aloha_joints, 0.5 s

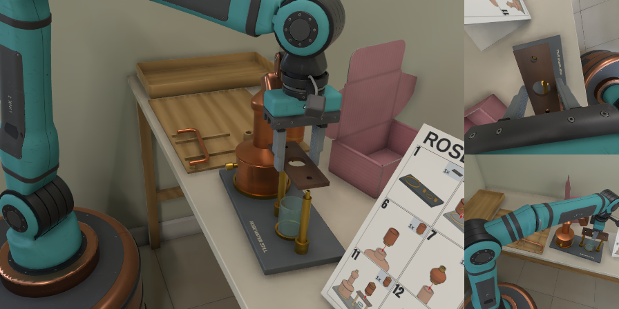R joints 39 7 94 0 79 -131, 578 -418 165, 0 -1 -100, -100 -3 0, 51. Camera 324 -1004 531, 21 84 -49, 97 -23 2
[0.679, 0.114, 1.638, -0.002, 1.380, -2.285, 0.46]

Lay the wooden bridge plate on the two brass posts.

[0.679, 0.118, 1.660, -0.002, 1.353, -2.284, 0.37]
